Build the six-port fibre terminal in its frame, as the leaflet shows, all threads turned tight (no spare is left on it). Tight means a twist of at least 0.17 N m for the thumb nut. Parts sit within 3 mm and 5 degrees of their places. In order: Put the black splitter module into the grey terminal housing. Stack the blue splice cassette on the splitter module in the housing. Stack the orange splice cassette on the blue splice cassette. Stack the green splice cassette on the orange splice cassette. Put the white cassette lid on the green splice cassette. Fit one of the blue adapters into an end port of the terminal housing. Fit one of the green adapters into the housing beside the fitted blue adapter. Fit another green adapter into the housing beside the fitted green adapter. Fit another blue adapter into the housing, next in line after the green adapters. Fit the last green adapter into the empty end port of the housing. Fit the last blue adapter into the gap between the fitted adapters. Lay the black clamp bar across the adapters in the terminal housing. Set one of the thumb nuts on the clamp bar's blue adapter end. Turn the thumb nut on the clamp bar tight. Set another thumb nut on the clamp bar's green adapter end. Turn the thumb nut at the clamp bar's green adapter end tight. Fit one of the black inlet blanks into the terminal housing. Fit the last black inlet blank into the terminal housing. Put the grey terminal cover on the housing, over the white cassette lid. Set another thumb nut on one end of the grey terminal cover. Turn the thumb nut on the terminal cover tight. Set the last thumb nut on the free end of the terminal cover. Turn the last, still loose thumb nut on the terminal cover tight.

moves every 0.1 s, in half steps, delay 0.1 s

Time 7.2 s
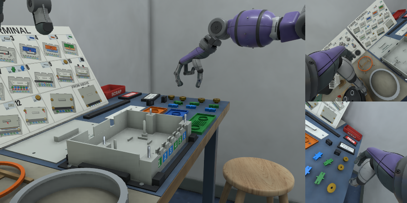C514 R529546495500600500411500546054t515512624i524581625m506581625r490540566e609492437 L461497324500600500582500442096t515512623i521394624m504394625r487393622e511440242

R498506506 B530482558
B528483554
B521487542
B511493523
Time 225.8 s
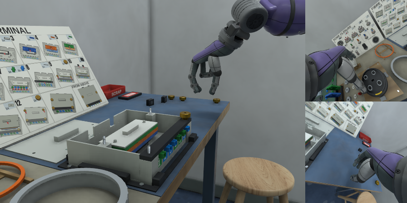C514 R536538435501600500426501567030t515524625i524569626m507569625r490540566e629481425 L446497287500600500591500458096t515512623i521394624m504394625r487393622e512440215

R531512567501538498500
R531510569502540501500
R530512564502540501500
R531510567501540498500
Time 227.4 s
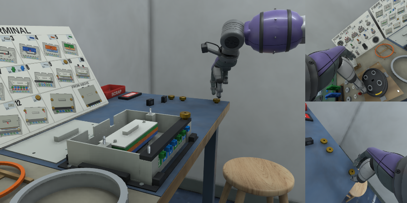C514 R555551477501600500503500600030t515524625i524569626m507569625r490540566e622492420 L446497287500600500591500458096t515512623i521394624m504394625r487393622e511440215

hold
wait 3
R497504500
R497508500
R497510500
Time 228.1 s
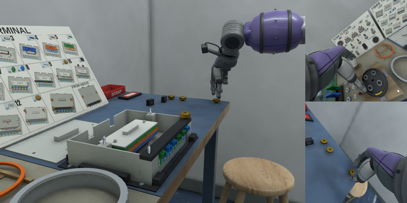C514 R554551477500600500503500600030t515524625i524569626m507569625r490540566e622492420 L446497287500600500591500458096t515512623i521394624m504394625r487393622e511440215

R500510500
R500512500
R500514500
R500512500
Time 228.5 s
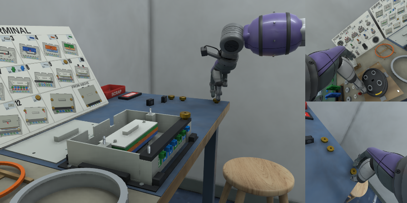C514 R554553477500600500503500600030t515524625i524569626m507569625r490540566e621493419 L446497287500600500591500458096t515512623i521394624m504394625r487393622e511440215

R500512500
R500512500
R500512500
R500508500
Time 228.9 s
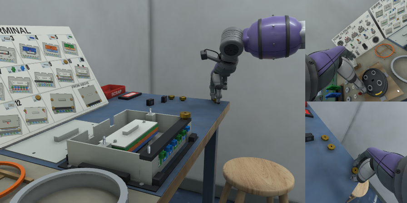C514 R554556477500600500503500600030t515524625i524569626m507569625r490540566e620494418 L446497287500600500591500458096t515512623i521394624m504394625r487393622e511440215

R500506500
hold
R500500500
hold
Rt500501499
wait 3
Ri500498500m500499500
Rt500503501i500494500m500495500
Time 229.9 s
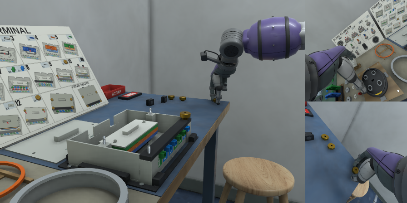C514 R554557477500600500503500600029t515525624i524569626m507569625r490540566e620494418 L446497287500600500591500458096t515512623i521394624m504394625r487393622e511440215

Rm500495500
Rt500504500i500494500m500495500
Rt500506500i500494500m500495500
Ri500494500m500495500
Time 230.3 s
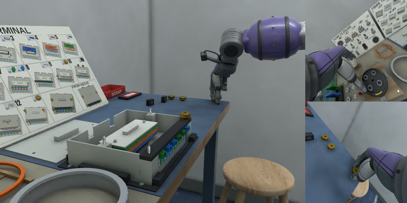C514 R554557477500600500503500600019t515529625i524562626m507563626r490540566e620494418 L446497287500600500591500458096t515512623i521394624m504394625r487393622e511440215

Rt500501499i499498499m500499499
Rt501506498i499496498m500498498
Rt501511497i499495498m499496498r500500498
Rt501513496i499494498m499495498r500500497
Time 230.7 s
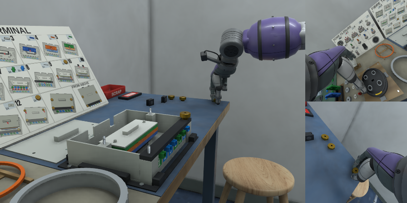C514 R554557477500600500503500600017t515529624i524560625m507562625r490540565e620494418 L446497287500600500591500458096t515512623i521394624m504394625r487393622e511440215

Rt501510498i499495499m500496499r500500497
R498490499t501508498m500497499r500500497
R497476495500496500500t501507498r500500497
R493470484500486500500r500500497
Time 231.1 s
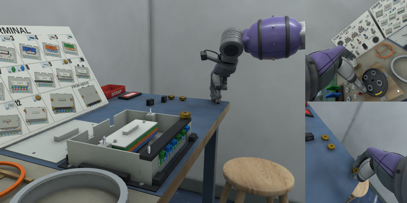C514 R554555476500600500503500600016t515530624i524560626m506562625r490540561e620494418 L446497287500600500591500458096t515512623i521394624m504394625r487393622e511440215

R489476473500476500500t501508498r500501497
R485482465500468500500
R482484459500462500500
R480484458500460500500r500501499
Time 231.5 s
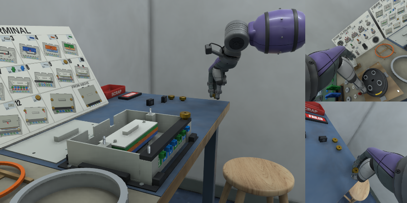C514 R551551470500600500485500599016t515530624i524560626m506562625r490541558e625491419 L446497287500600500591500458096t515512623i521394624m504394625r487393622e511440215

R480486455500460500500
R480486455500460500500
R478488454497458500500r500501499e519464518
R479488457497460500500e515464520
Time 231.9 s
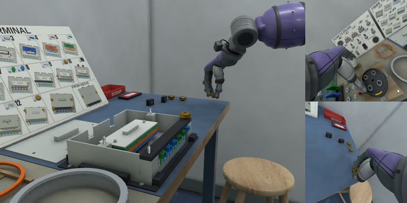C514 R547548461500600501457499591016t515530624i524560626m506562625r490542557e630486420 L446497287500600500591500458096t515512623i521394624m504394625r487393622e511440215

R480490455500460500500t501509498i499495498m500496498e510466519
R480490455500460500500t501508498
R478490454499460502500m500497499
R479488457499460502500
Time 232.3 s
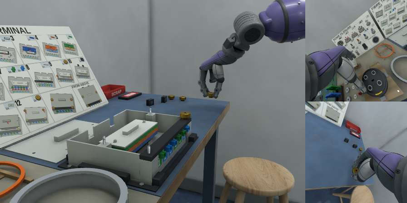C514 R543545452500600501433499575016t515530624i524560625m506562625r490543556e632479424 L446497287500600500591500458096t515512623i521394624m504394625r487393622e511440215

R480490455498460499500
R480488455498460499500
R480490455500460500500
R480490455499460502500
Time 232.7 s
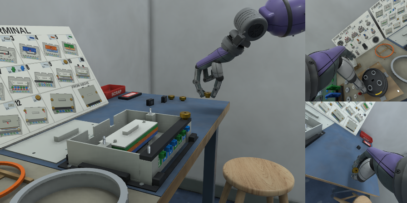C514 R539543443500600501415500553016t515530624i524560625m506562625r490543556e631472429 L446497287500600500591500458096t515512623i521394624m504394625r487393622e511440215

R478490454499460502500
R477488455500460500500t501509498m500496499
R477488455500458500500t501508498
R480488455498458499500t501509498
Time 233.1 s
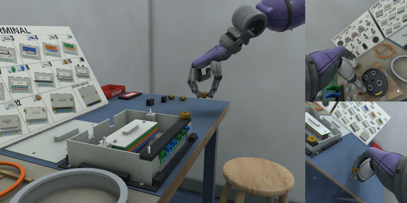C514 R534541434500600501404500527016t515530624i524560625m506562625r490543556e628466434 L446497287500600500591500458096t515512623i521394624m504394625r487393622e511440215

R480490455497460500500t501510497i499495498m500496498
R478488454499460502500t502511497i499494498m500495498
R479488457500460500500
R480488455500460500500r500501499
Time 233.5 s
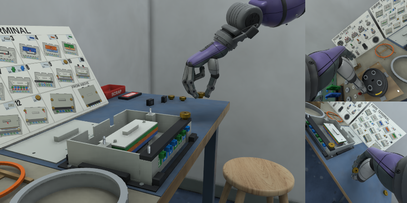C514 R530539424500600501400500498016t515530624i524560625m506562625r490543556e622461439 L446497287500600500591500458096t515512623i521394624m504394625r487393622e511440215

R480490455498460499500t501511497
R480490455497460500500t501510497
R478490454499460502500t501508498i499495499m500497499
R480490455500460500500
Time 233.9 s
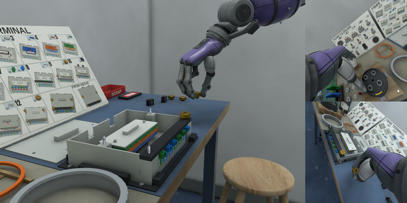C514 R526537415500600500405500470016t515530624i524560625m506562625r490544556e618464440 L446497287500600500591500458096t515512623i521394624m504394625r487393622e511440215

R478488454500460500500
R479488457500460500500t501509498m500496498
R478490454500458500500t501508498
R480490455498460499500r500499501
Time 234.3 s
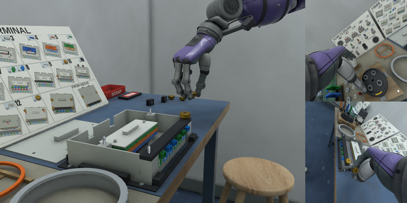C514 R522534406500600501417500444016t515530624i524560626m507562625r490544555e612471439 L446497287500600500591500458096t515512623i521394624m504394625r487393622e511440215

R478488454498460499500i499496498
R479488457500460500500
R478490454500460500500
R479490457500460500500
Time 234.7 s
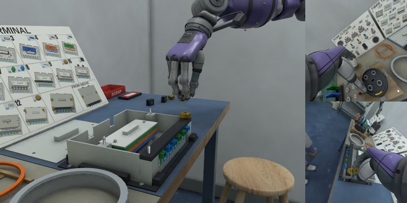C514 R518532396500600500437500423016t515530624i524560625m507562625r490543556e603478438 L446497287500600500591500458096t515512623i521394624m504394625r487393622e511440215

R480490455500460500500
R478488454500460500500
R478488454500460500500
R479488457500462500500
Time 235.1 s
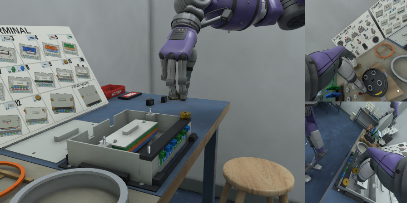C514 R513530387500600500461500408016t515530624i524560625m507562625r490543556e591484435 L446497287500600500591500458096t515512623i521394624m504394625r487393622e511440215

R480490455498460499500
R478490454498460499500
R478490454500460500500
R478488454500460500500t502510498i499495499
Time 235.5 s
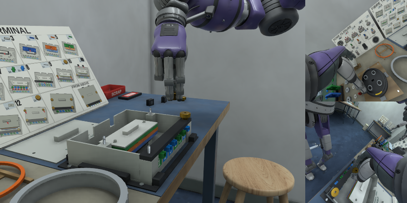C514 R509528378500600500488500401016t515530624i524560625m507562625r490543556e577488431 L446497287500600500591500458096t515512623i521394624m504394625r487393622e511440215

R478488454500460500500t502509498
R478490454500460500500
R480492455500460500500
R478492454500460500500t501508498
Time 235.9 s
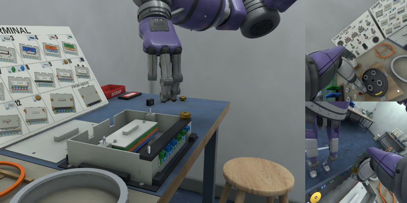C514 R505526368500600500517500401016t515530624i524560626m507562625r490543556e563489425 L446497287500600500591500458096t515512623i521394624m504394625r487393622e511440215

R480494455500462500500t501510497r500501499
R478498454500460500500t501508498
R478502454500460500500
R479510457500460500500t501509498
